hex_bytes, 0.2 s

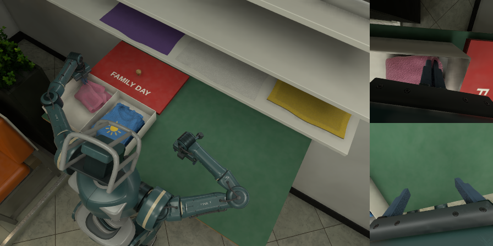R 68 1241 517, 3 100 9, 81 3 -59, 101. L -537 1374 1045, -1 100 0, 66 1 75, 3. Base. Camera 1420, 5 87 49, 100 -5 0

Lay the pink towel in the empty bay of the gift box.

8008008008008008001608008018048027E3805D69800800800
